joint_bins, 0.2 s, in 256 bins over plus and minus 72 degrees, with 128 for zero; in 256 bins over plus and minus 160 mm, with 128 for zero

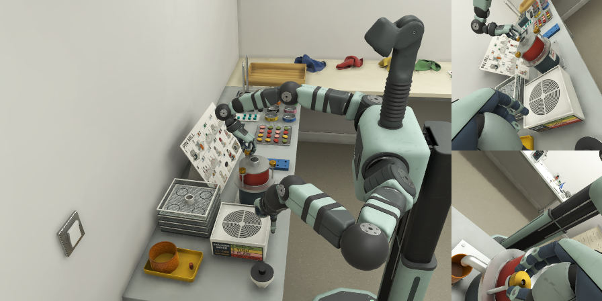R joints 101 16 4 38 -31 -101 -146, 527 -300 212, -1 0 -100, -97 24 1, 17, tips 13 24 104, 20 52 105, 4 56 105, -8 34 50. L joints 132 72 56 132 48 -13 -85, 389 197 294, 0 0 -100, -49 87 0, 41, tips 13 -2 104, 12 -76 106, 5 -37 63, -8 -34 56. Torso joints 817. Base. Camera 303 1049 1118, 19 -81 -55, -98 -20 -5

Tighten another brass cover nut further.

130 132 132 132 134 133 136 7 128 128 128 128 128 128 128 128 128 128 128 127 128 128 128 128 128 128 128 130 128 128 128 128 128 128 128 128 128 128 128 128 128 128 128 128
